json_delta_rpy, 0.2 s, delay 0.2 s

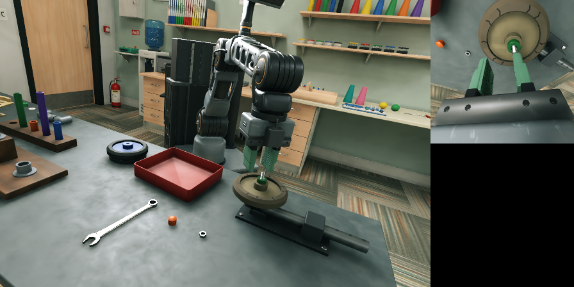R 543 -117 145, 0 -1 -100, 19 98 -1, 34. Base. Camera 905 -419 366, -82 43 -38, 42 90 11

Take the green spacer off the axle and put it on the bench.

{"arm": {"position": {"x": -0.4, "y": 1.2, "z": -16.1}}}
